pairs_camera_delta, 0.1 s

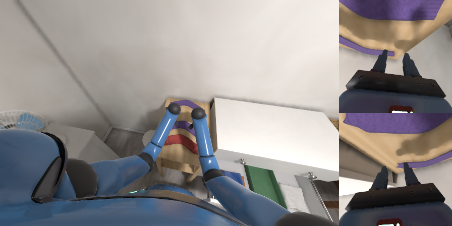R 220 30 830, 28 11 95, -88 -38 30, 44. L 21 -11 864, -2 5 100, -100 2 -2, 44. Base. Head 11 52. Camera 1054, 0 -62 -78

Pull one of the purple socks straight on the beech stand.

R: position x=+8 y=-29 z=+29 rotation rx=+2.2 ry=+0.3 rz=-1.2 | L: position x=+8 y=-29 z=+29 rotation rx=+2.2 ry=+0.5 rz=+0.6 | base forward=+0 left=+0 turn_left=+0.0
